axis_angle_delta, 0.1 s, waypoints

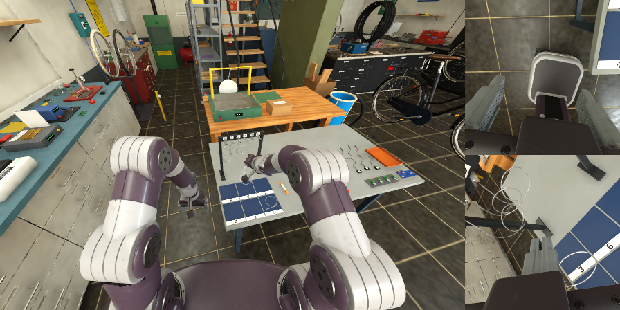R 570 -97 278, 69 22 -69, -29 -79 -54, 2. L 380 162 171, 0 0 -100, 0 -100 0, 94. Base. Camera 25 -2 858, 73 -2 -69, -2 -100 0

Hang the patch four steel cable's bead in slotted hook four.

right position: 4.1 -0.6 2.9; rotation: -0.58 -0.54 0.61 26.0; gripper: 0.0
left position: 0.0 0.0 0.0; rotation: 0.47 -0.88 0.04 0.1
base: 0.0 0.0 0.0
